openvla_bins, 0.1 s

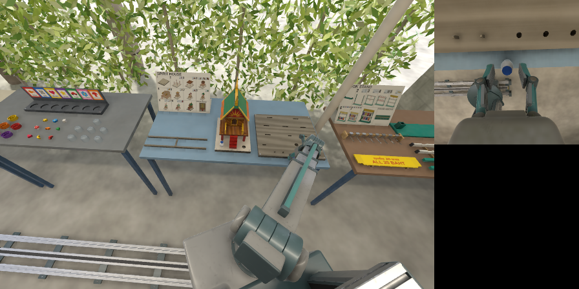R 476 84 1034, 2 39 92, 100 5 -4, 48. Base. Camera 909, 0 -61 -79

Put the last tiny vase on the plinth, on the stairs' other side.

128 131 132 128 128 128 129 128 128 128
